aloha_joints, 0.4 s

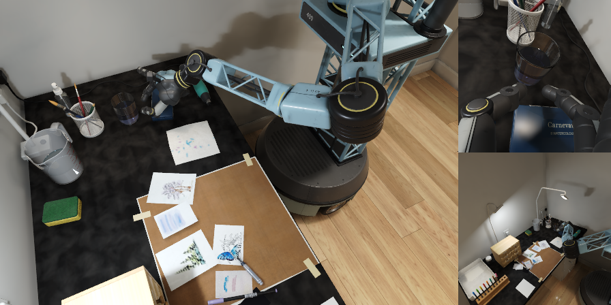R joints -58 99 -73 121 -31 -44 -167, 766 -106 70, 68 -37 -63, -29 -93 24, 23, tips 0 -25 176, 30 122 159, 0 22 178, -30 122 159. Torso joints 525. Camera 809 708 835, -24 -53 -81, -91 41 0
[-1.008, 1.721, -1.271, 2.116, -0.542, -0.773, -2.916, 0.15, 0.000, -0.025, 0.176, 0.030, 0.122, 0.159, 0.000, 0.022, 0.178, -0.030, 0.122, 0.159, 0.525]

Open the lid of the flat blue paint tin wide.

[-0.984, 1.775, -1.259, 2.050, -0.506, -0.749, -2.894, 0.16, 0.000, -0.024, 0.176, 0.030, 0.125, 0.156, 0.000, 0.023, 0.178, -0.030, 0.126, 0.156, 0.524]
